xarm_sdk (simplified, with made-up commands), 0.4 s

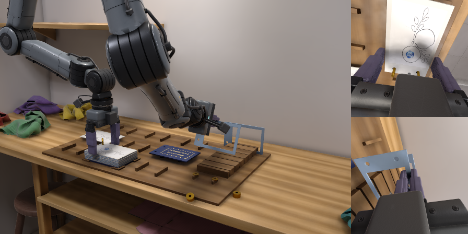R 450 -99 133, 80 49 -35, 33 13 94, 8. L 151 76 53, 0 0 -100, -89 -46 0, 94. Base. Camera -214 -990 452, 49 83 -27, 86 -51 0
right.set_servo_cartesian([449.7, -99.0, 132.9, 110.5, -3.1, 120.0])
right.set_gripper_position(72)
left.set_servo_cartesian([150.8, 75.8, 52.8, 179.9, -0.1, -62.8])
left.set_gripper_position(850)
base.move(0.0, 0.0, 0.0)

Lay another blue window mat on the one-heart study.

right.set_servo_cartesian([368.2, -96.0, 137.2, 127.3, -7.3, 122.1])
right.set_gripper_position(0)
left.set_servo_cartesian([156.8, 102.2, 90.4, 179.9, -0.1, -62.8])
base.move(-0.1, -0.2, 0.0)
